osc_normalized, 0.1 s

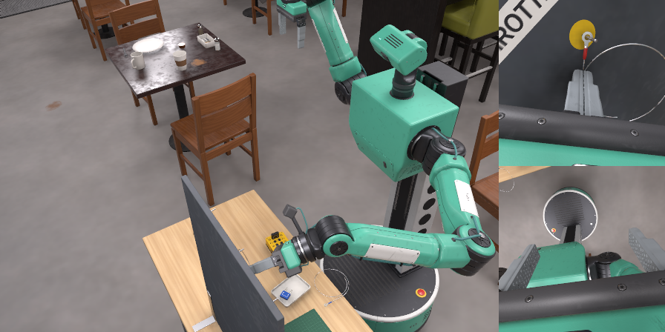R 380 -188 733, 0 0 -100, 0 -100 0, 110. L 829 429 522, 92 -23 -33, -40 -61 -68, 0. Base. Camera 1028 1004 1363, -27 -71 -65, -91 42 -7

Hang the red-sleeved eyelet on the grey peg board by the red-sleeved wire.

[0.000, 0.000, 0.000, 0.000, 0.000, 0.000, -1.00, -0.004, 0.004, -0.004, 0.000, 0.000, 0.000, 0.60, 0.000, 0.000, 0.000]
